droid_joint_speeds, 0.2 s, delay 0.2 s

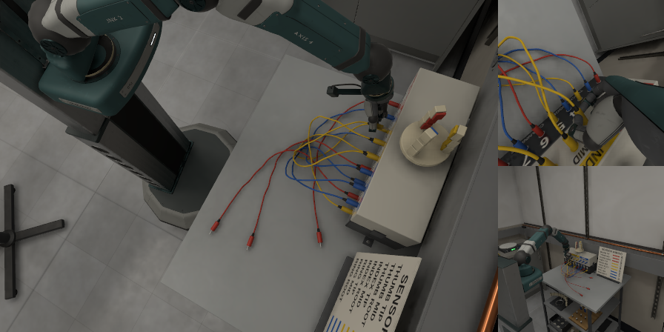R joints -11 64 67 30 -82, 728 98 131, 30 -55 -78, 15 83 -53, 2, tips 19 34 106, 19 57 107, 7 46 63. Torso joints 809. Base. Camera 642 -305 945, -22 25 -94, 94 33 -13

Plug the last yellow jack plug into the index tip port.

[-0.01, 0.12, -0.25, 0.35, -0.30, 1.00, 0.000, 0.000, 0.000, 0.000, 0.000, 0.000, 0.000, 0.000, 0.000, 0.000, 0.000, 0.000, 0.00]
